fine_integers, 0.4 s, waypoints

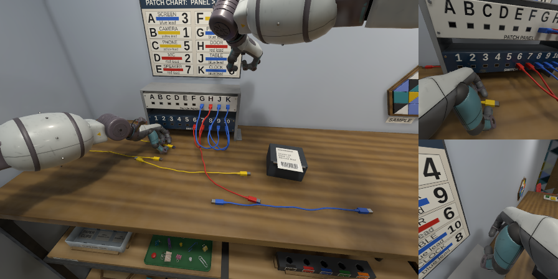R 977 -195 306, 53 9 -84, 17 -98 0, 14, tips 24 34 133, 26 83 135, 9 54 93. L 898 122 0, -5 -56 -83, -99 11 -1, 14, tips 24 -34 133, 26 -82 135, 8 -54 93. Base. Head -5 34. Camera 263 -8 460, 83 -7 -56, -9 -100 0
97720,-19534,30650,-29596,-2618,-8704,1392,2392,3413,13322,2562,8257,13519,894,5434,9319,89819,12178,22,17629,-19780,5524,1422,2408,-3383,13269,2568,-8245,13486,829,-5444,9257,0,0,0,-860,5924

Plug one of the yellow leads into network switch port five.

97715,-19533,30653,-29592,-2620,-8704,1420,2423,3329,13311,2540,8309,13478,895,5400,9275,89822,12218,-119,17654,-19784,5548,1126,2366,-3713,13302,2568,-7945,13486,841,-5434,9214,2,-2,0,-850,5922
